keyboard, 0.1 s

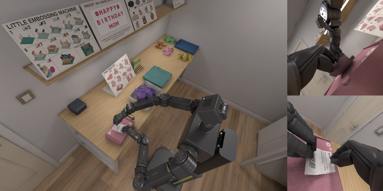R -102 1067 536, -15 98 -9, -87 -18 -46, 0, tips 12 36 104, 18 43 106, 3 44 105, -11 42 102, -23 44 92. L -38 1062 494, -77 53 36, 40 84 -38, 0, tips 14 -35 104, 18 -44 105, 4 -42 105, -10 -38 101, -23 -40 92. Base. Camera 1169, 9 77 63, 99 -12 0

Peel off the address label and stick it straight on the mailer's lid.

R> a1 f6 s1
